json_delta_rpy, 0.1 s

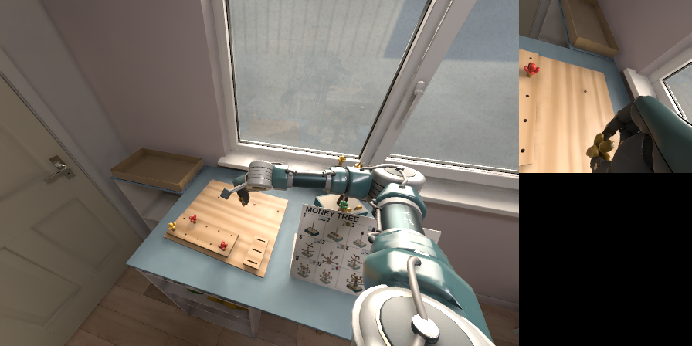R 547 -215 1107, 2 -4 -100, 100 6 2, 10, tips 15 28 124, 16 64 125, 6 44 64, -10 41 57, -21 41 52. Base. Head -30 40. Camera 128 -48 1616, 66 -38 -64, -50 -87 0

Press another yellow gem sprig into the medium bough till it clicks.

{"arm": {"position": {"x": -6.0, "y": -20.4, "z": 10.8}, "rotation": {"roll": 0.1, "pitch": 0.0, "yaw": -2.4}, "grip": 0.00, "thumb": {"thumb_x": -0.5, "thumb_y": -4.0, "thumb_z": 1.5}, "index": {"index_x": -0.8, "index_y": 3.7, "index_z": 1.8}, "ring": {"ring_x": 0.2, "ring_y": 0.8, "ring_z": -0.9}}}
